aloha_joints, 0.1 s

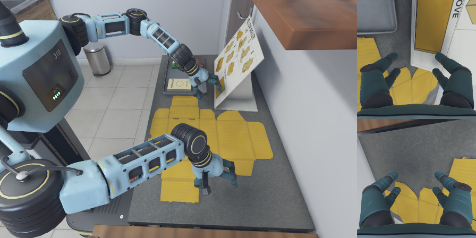R joints 91 36 -104 81 -106 59 49, 635 -184 922, 42 2 -91, -91 -4 -42, 72, tips 19 -44 131, 19 44 132, -19 44 132, -19 -44 132. L joints 80 52 -91 99 -128 61 61, 611 237 927, 57 3 -82, 82 4 57, 72, tips 19 44 131, 19 -44 131, -19 -44 131, -19 44 131. Torso joints 705. Base. Camera 564 -476 1494, -10 69 -72, 99 11 -4
[1.391, 0.905, -1.597, 1.724, -2.239, 1.064, 1.056, 0.64, 0.019, 0.044, 0.131, 0.019, -0.044, 0.131, -0.019, -0.044, 0.131, -0.019, 0.044, 0.131, 1.592, 0.631, -1.819, 1.413, -1.851, 1.031, 0.855, 0.64, 0.019, -0.044, 0.131, 0.019, 0.044, 0.132, -0.019, 0.044, 0.132, -0.019, -0.044, 0.132, 0.705, 0.000, 0.000, 0.000]

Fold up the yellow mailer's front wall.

[1.377, 0.906, -1.603, 1.724, -2.255, 1.051, 1.066, 0.64, 0.019, 0.044, 0.130, 0.019, -0.044, 0.131, -0.019, -0.044, 0.131, -0.019, 0.044, 0.131, 1.577, 0.626, -1.825, 1.409, -1.863, 1.017, 0.864, 0.64, 0.019, -0.045, 0.131, 0.019, 0.044, 0.132, -0.019, 0.044, 0.132, -0.019, -0.044, 0.132, 0.705, 0.000, 0.000, 0.000]
